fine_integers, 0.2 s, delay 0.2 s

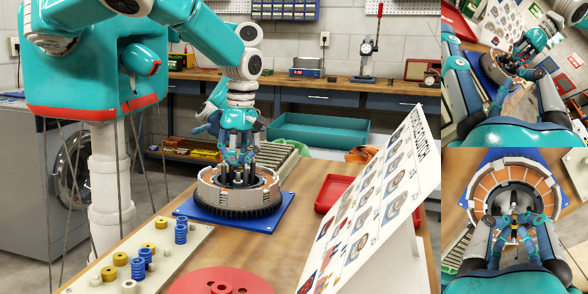R 454 -213 955, 0 -1 -100, -100 9 0, 15, tips 0 -13 122, 15 0 122, 0 16 123, -16 0 122. L 388 -44 979, 52 -85 1, 0 2 100, 12, tips 0 13 123, 96 0 109, 0 -13 123, -93 0 111. Base. Camera 657 -1074 1242, -26 92 -28, 96 28 2
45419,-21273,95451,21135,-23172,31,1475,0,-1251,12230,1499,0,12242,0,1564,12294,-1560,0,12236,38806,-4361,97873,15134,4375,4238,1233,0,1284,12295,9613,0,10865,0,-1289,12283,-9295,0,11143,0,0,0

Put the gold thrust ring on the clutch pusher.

45599,-21281,94404,21140,-23166,42,0,0,-747,11949,700,0,11847,0,564,11803,-832,0,11864,38799,-4363,97872,15134,4375,4238,1226,0,1235,12317,9568,0,10885,0,-1277,12285,-9616,0,10830,-2,1,-1
